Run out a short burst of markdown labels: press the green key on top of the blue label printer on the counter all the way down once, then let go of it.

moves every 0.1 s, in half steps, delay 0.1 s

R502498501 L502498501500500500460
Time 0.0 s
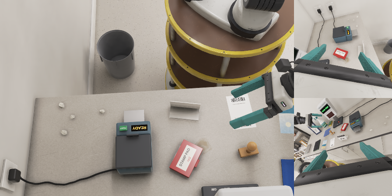C565 R456702444544555429412542478110e507640517 L545718339423563490519537591110e599641427

L493500502501498498460
L479504504504494495460
R500500503 L459508506506488492460
L441514506509484489460
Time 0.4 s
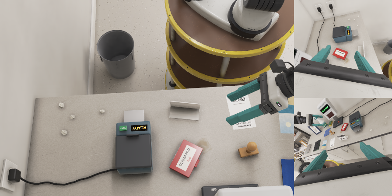C565 R456702444544555429412542478110e507640517 L542719339425565489517534593069e599641428

L423518507513482487460
L410524507513480487460
L403528509511480486500
L403530509511482486500
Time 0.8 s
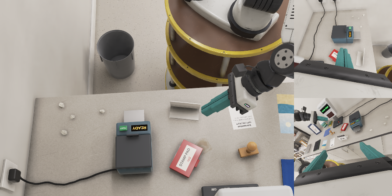C565 R456702444544555429412542478110e507640517 L523724340433573486506524597000e595641428

L403534509510482488500
L403536509510480488500
L406538509511480486500
L407540507513480487500
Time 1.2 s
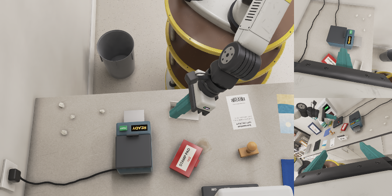C565 R456702444544555429412542478110e507640517 L502732342444581485495515599000e586643422

L408546508512480489500
L410550510510480488500
L418550509510480488500
L430550508512480489500
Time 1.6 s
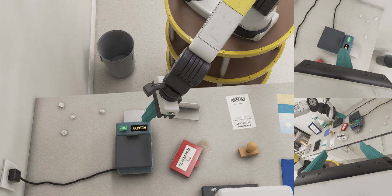C565 R456702444544555429412542478110e507639517 L481742343454588485481507598000e570648414

L444548506512482489500
L458542505509486489500
L471534505506488492500
L482524503504490495500
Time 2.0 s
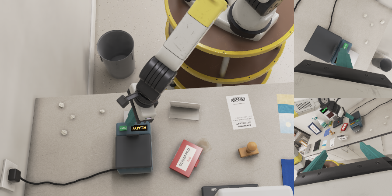C565 R456702444544555429412542478110e507639517 L469753344464592487470501595000e553655411

L493514502
L499504502
L502500501500500500500
hold
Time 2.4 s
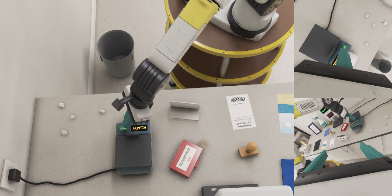C565 R456702444544555429412542478110e507639517 L467755344466593487467500594000e549658410

hold
L503498500
hold
L506496499
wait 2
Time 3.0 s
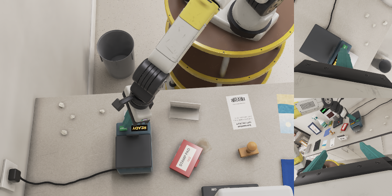C565 R456702444544555429412542478110e507639517 L467755344466593487467500594000e549658410

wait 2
L497500500
L493502499
L492504501
L492504501
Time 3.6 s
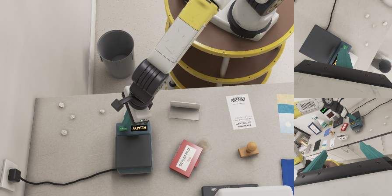C565 R456702444544555429412542478110e507639517 L466756344466593488467500594000e548658410

L493502499
L493504499
L494504501
L494504501
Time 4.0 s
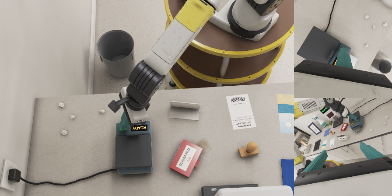C565 R456702444544555429412542478110e507639517 L464757344466593488467500594000e546659409

L494506501
L494508501
L497508500
L500508500
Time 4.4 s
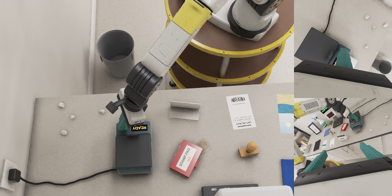C565 R456702444544555429412542478110e507639517 L462758343466593487467500594000e545661409

L502510501
L503510503
L503510503
L503510500
